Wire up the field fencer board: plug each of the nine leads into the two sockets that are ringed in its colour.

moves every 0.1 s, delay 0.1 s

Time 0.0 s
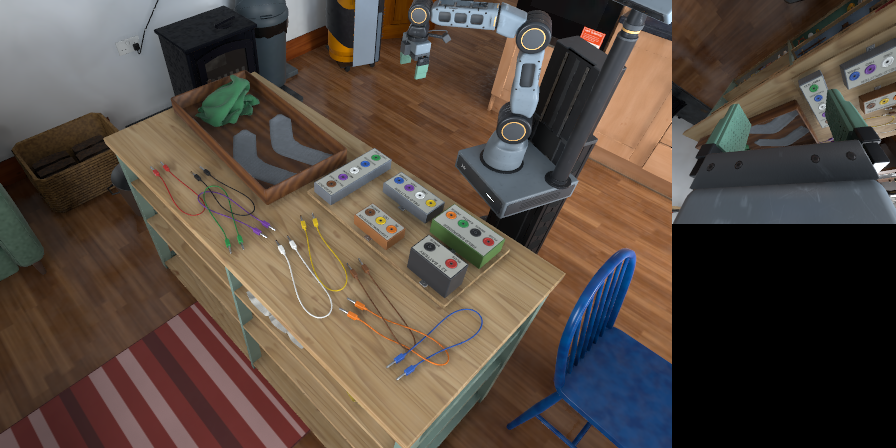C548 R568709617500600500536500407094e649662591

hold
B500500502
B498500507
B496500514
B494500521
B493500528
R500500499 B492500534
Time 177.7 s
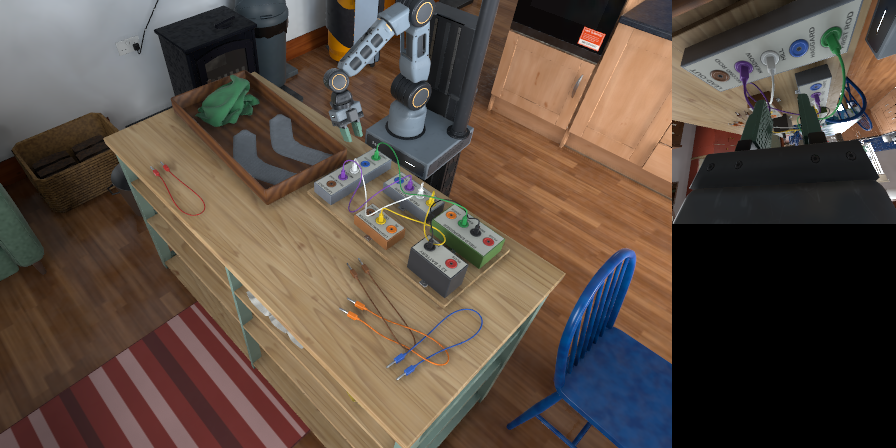C548 R517747572529590468586491551034e565662631

R482497483507541492500
R483498483506541492500
R483498484505541491500
R483498484504541490500
R483498483503541489500
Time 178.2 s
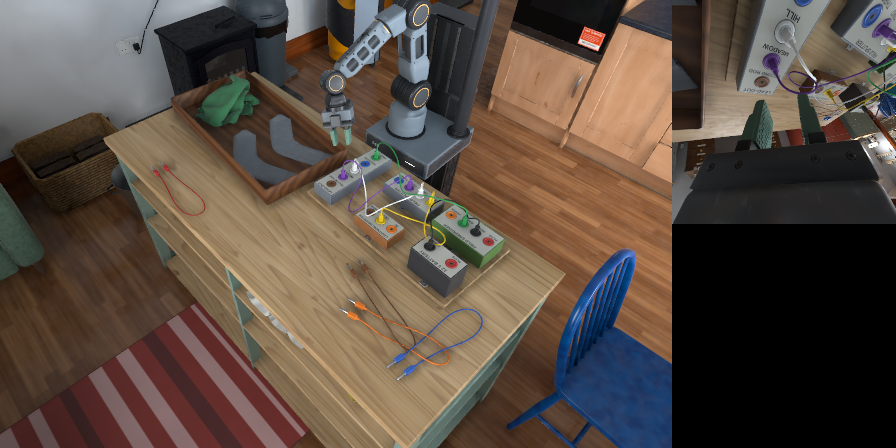C548 R508745563516591462594474477034e562663628

R483498483501541489500
R484498484500541489500
R484497484499540488500
R483496484498541487500
R483496484497541487500
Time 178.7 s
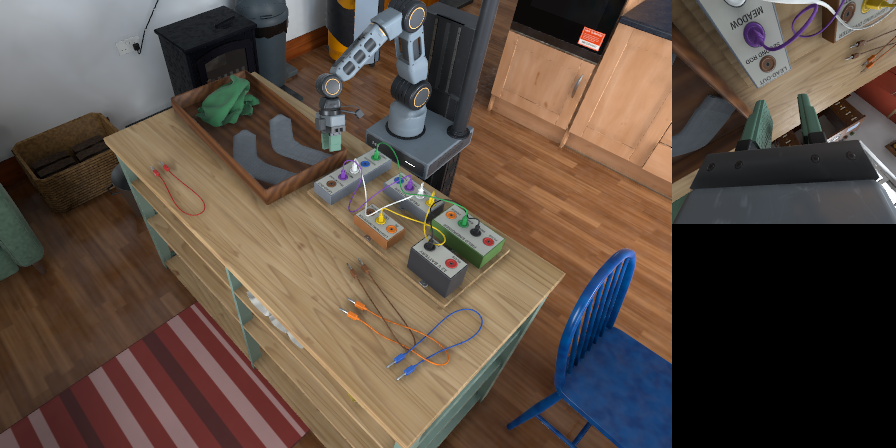C548 R499744554504589455545459421034e558664624

R483496484496540487500
R483495484495539486500
R483495483494539486500
R484495484492539485500
R484494484491539485500
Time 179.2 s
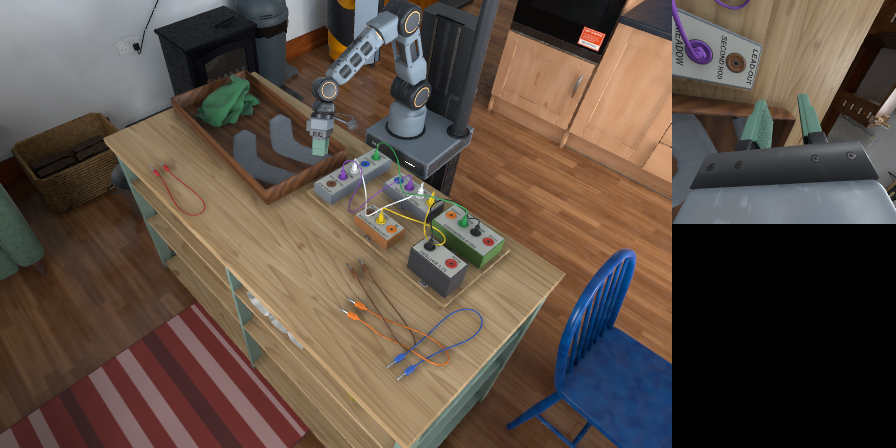C548 R490742546491586450470450419034e555665621

R484493484490538484500
R484493484489537484500
R483493484488537484500
R483493485487537483500
R484492485486536482500
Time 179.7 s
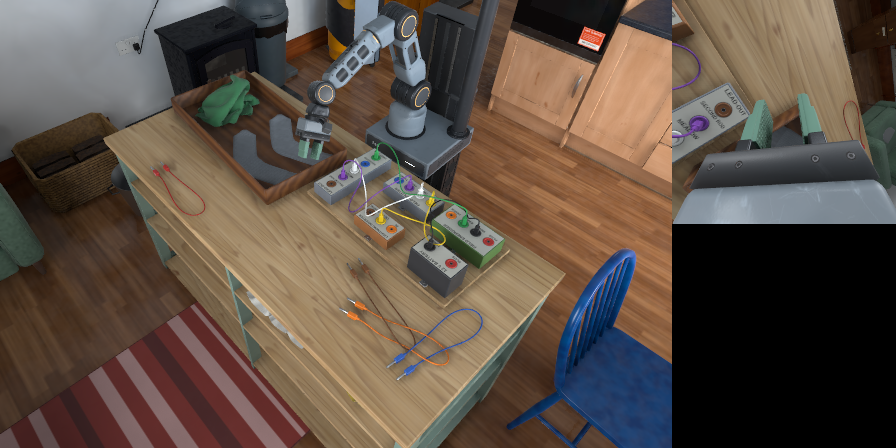C548 R481738537479580444414457471034e551667617

R485492485485535482500
R484491485484534482500
R484491485483533482500
R485491486483531482500
R492494491489519489500
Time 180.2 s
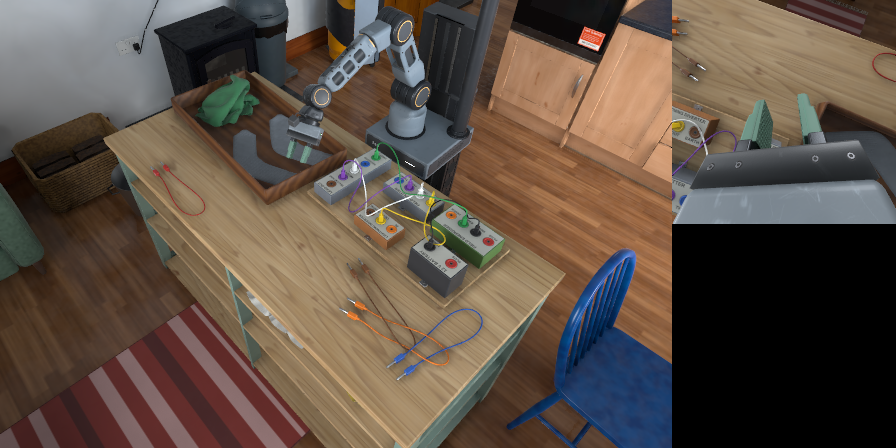C548 R472734529467573440408491539034e548669613

hold
hold
R500500501500500500500
hold
B500500501
B498500506
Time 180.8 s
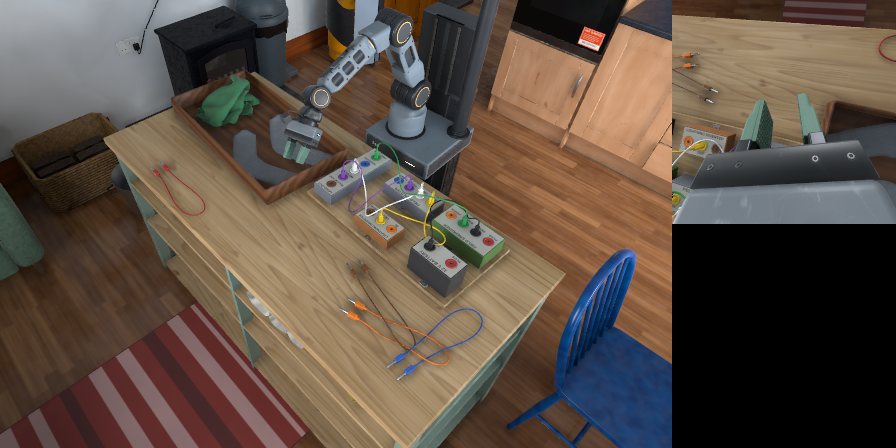C548 R471733527465571439413500550034e547669612

B495500515
B491500526
R501499499 B487500536
B484499545
B481499554
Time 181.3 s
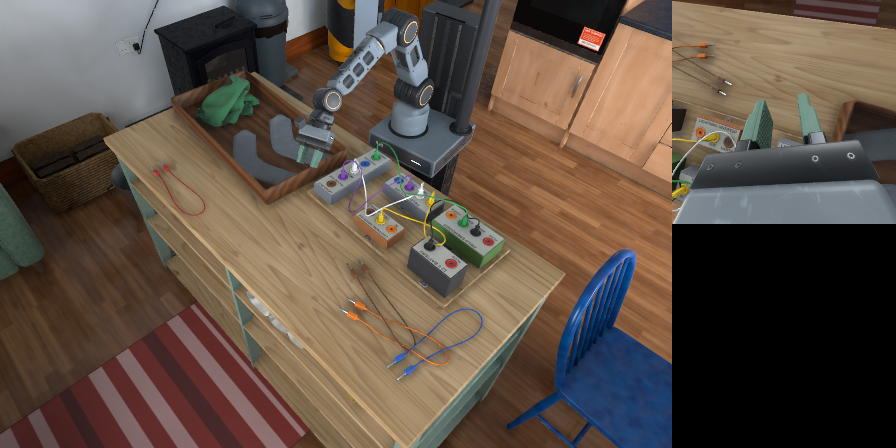C548 R484733521470571436409500542034e552670613

R501500500 B478499561
R501500500 B475499566
B474498572
B472498577
B471498580
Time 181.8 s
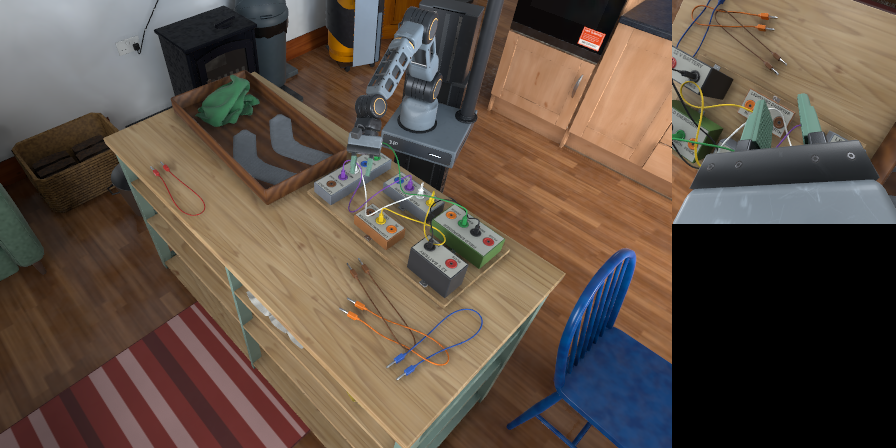C548 R525733511487571431402500519034e568670616

B470498581
B471498582
R500500500 B472498579
B472498577
B473498573
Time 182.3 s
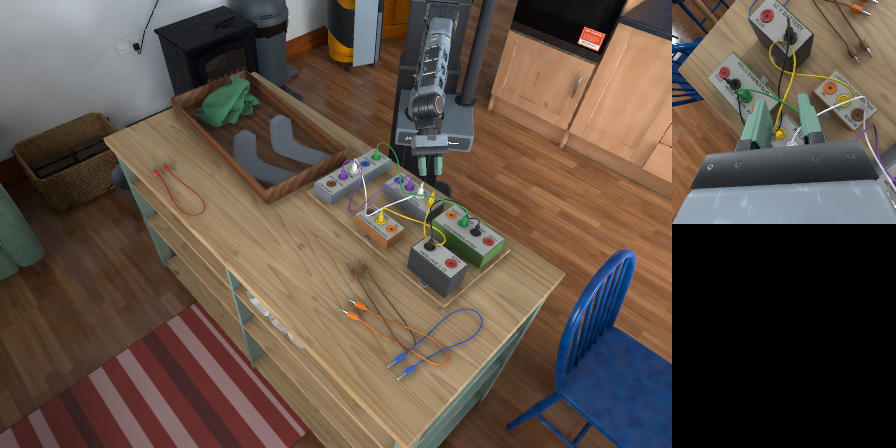C548 R577733513508571430401500489034e587670626

B475498567
B478498560
B480498552
R499500500 B483499544
B487499535
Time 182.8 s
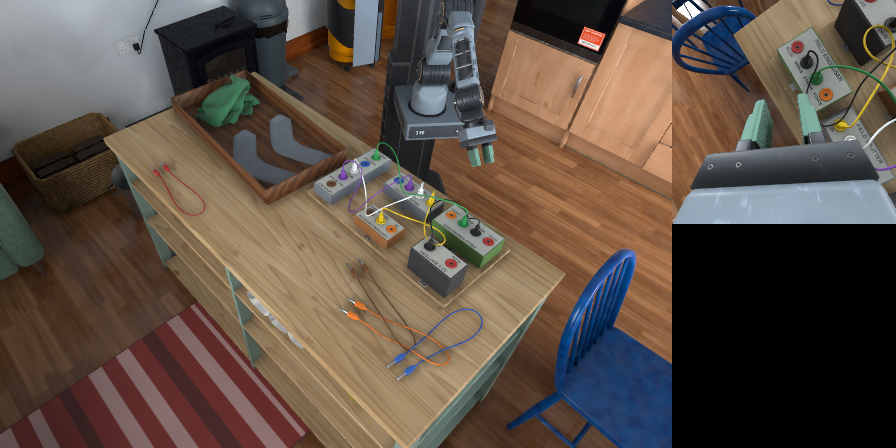C548 R616733525524571434406500466034e600670638

B491499526
R499500499 B494499516
R498500499 B496499506
B489499501
B475499499
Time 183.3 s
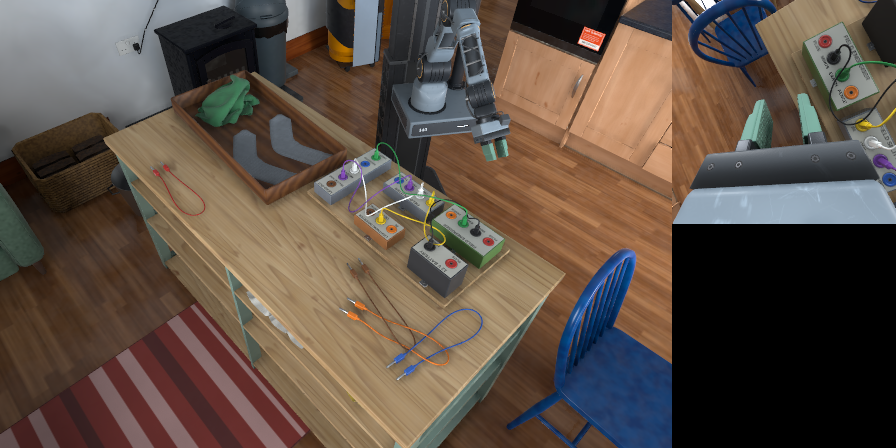C548 R626733531528571435409500460034e603669643

B464499498
B464500496
B475500496
B490500496
B497500492
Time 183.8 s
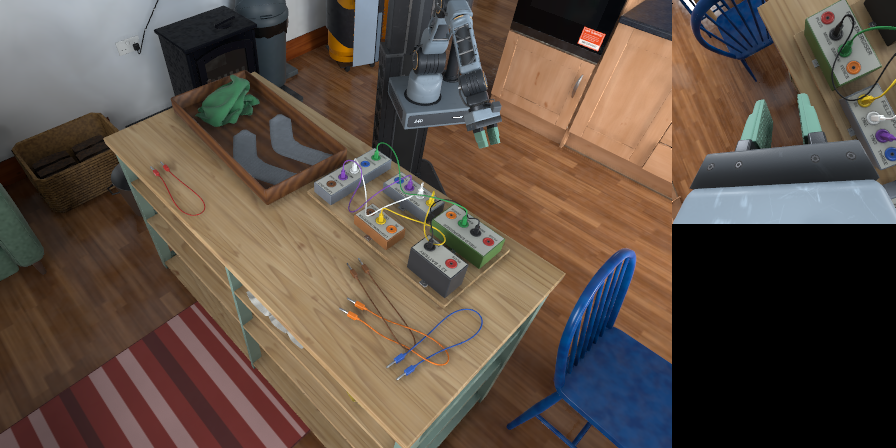C548 R623732546528571435408500460034e601669658

B496500485
B491500475
B488500464
R499500500 B485500454
R498500500 B482501445
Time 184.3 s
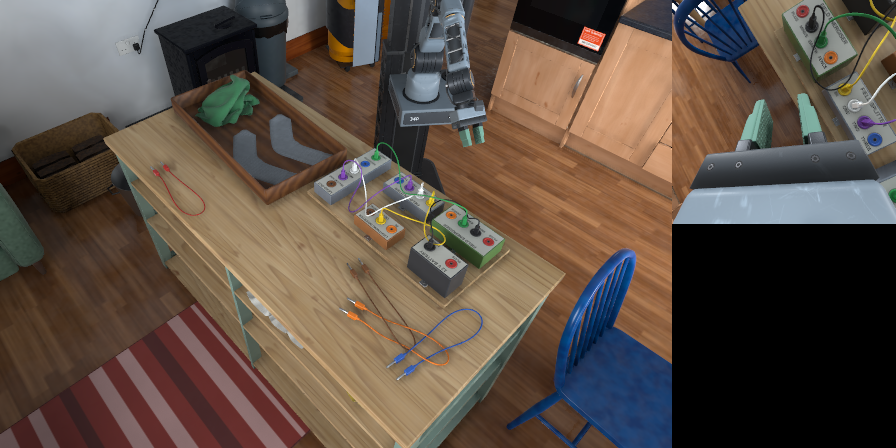C548 R608733548523571433405500468034e597670661

B479501437
B477501431
R500500500 B475502424
B474502419
R499500500 B473502416
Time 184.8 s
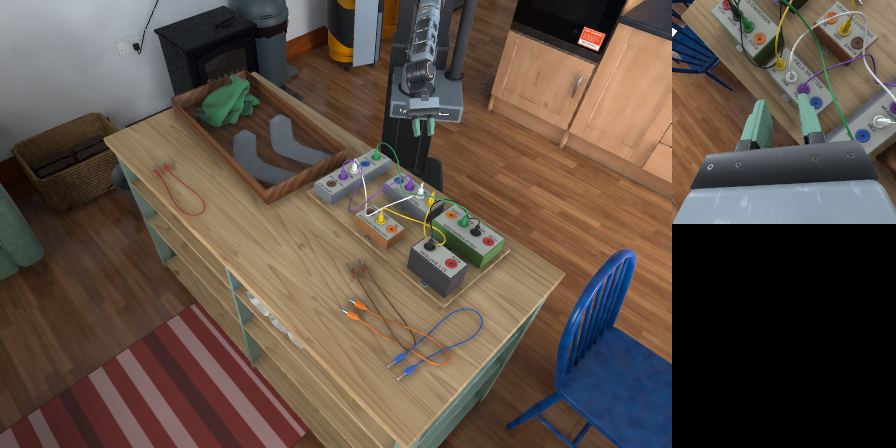C548 R568733561506571430400500492034e585670673

B472502416
B472503415
B472503414
B473503418
B474503424
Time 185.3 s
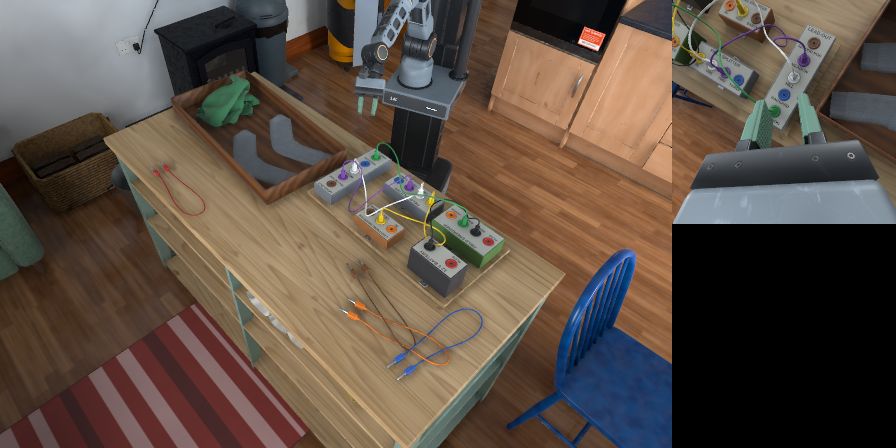C548 R524733591484571431403500522034e575670692

B476502429
B478502435
B479502441
R501500500 B481502447
B485502457
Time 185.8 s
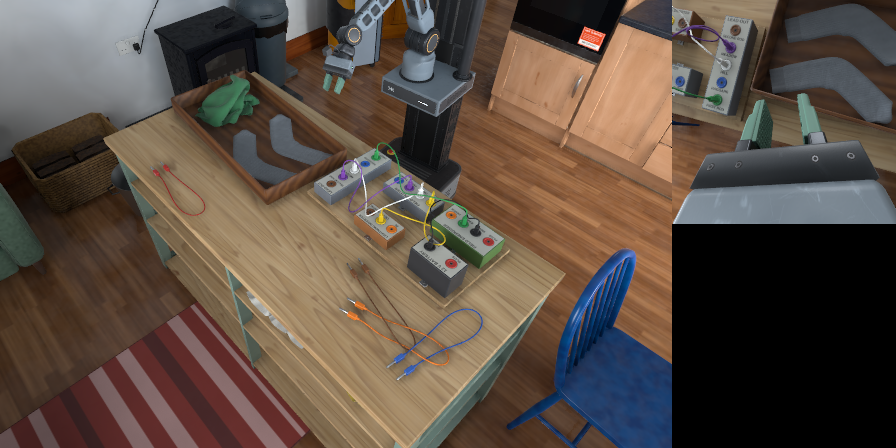C548 R497733625467571438411500546034e571670711

B488501466
R500501498 B491501474
B494501483
R501500499
R500500499 B504501499
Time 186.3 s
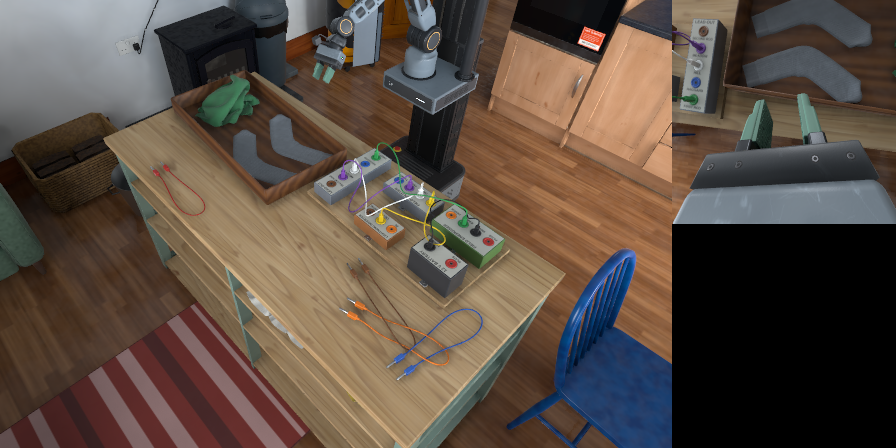C548 R489733640461571441417500555034e571670720

B514501500
R499501499 B525501499
B536501497
B545500495
B553500495
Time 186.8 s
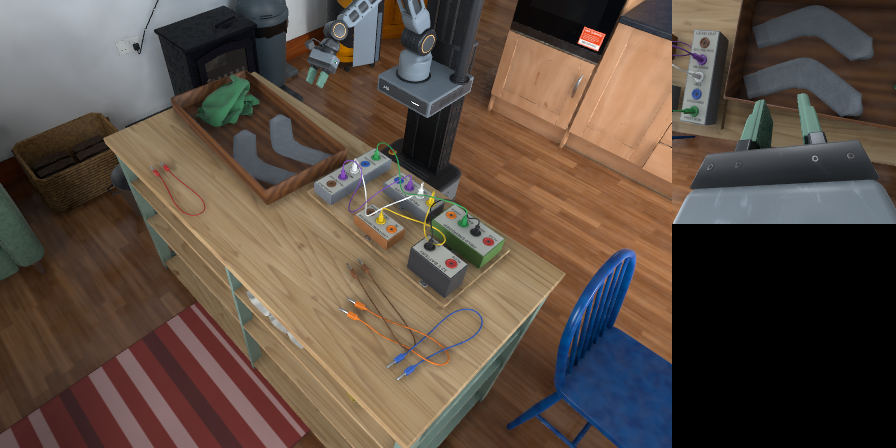C548 R481733631461571441416500554034e564670713

B559500496
B563500498
B566500498
B568500498
B567500498
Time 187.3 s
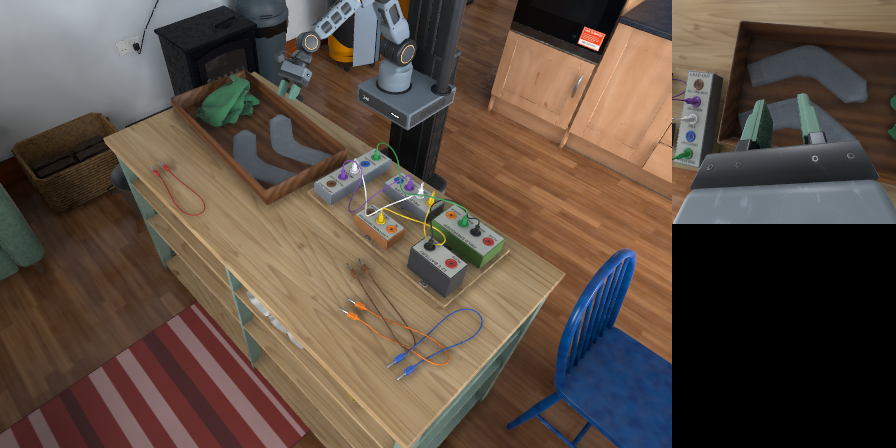C548 R456733608461571441416500555034e541670691

B566500498
B560499498
B556499498
B548499500
B540500501
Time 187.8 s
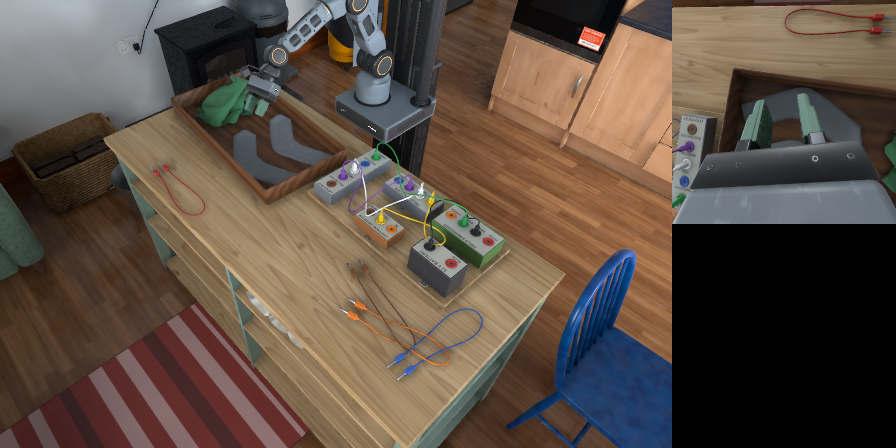C548 R432733586461571441416500555034e516670668

B530500501
B519499500
B508499500
hold
hold
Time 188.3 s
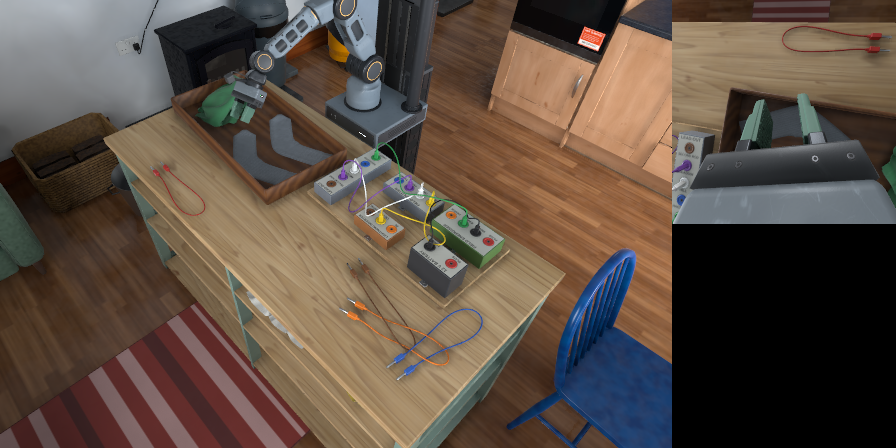C548 R423733579461571441417500555034e506670659

hold
hold
hold
hold
hold
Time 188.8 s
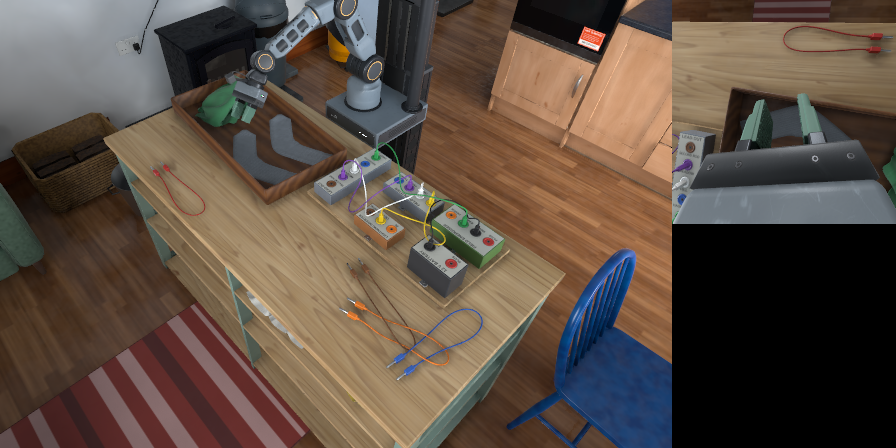C548 R424733578461571441416500555034e506670659

hold
R500502500 B500500500
R500508500e500508500
R500516500e500517500
R500520500e500522500
R500517500e500519500
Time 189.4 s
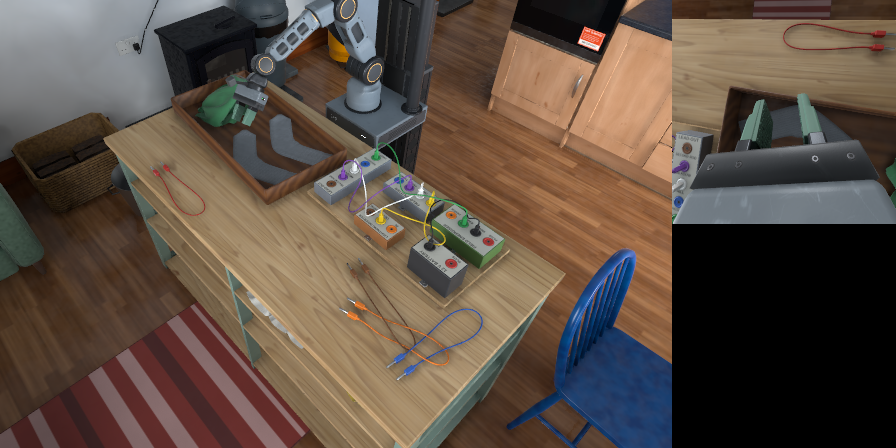C548 R424737578461571441416500555034e506673658

R500511500e500512500
R500503500
hold
hold
hold
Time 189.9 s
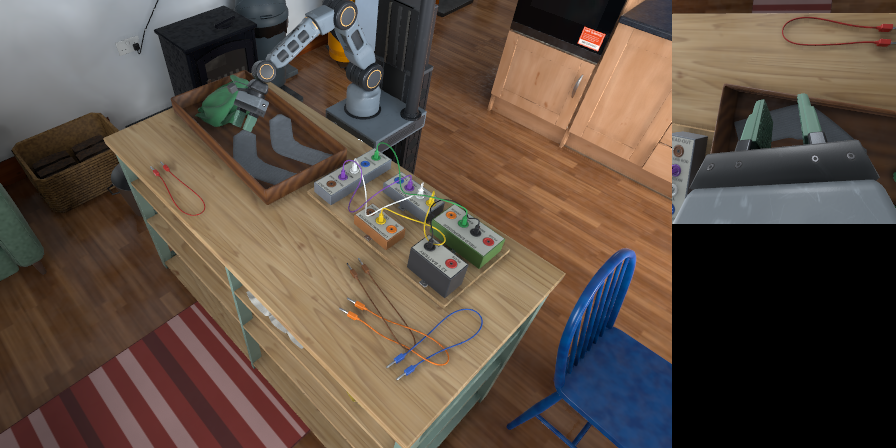C548 R424741578461571441416500555034e506678659

R488512485498501501496
R477522470496502503500
R472529462496503503500
R473526464496503503500
R473525464495503504500
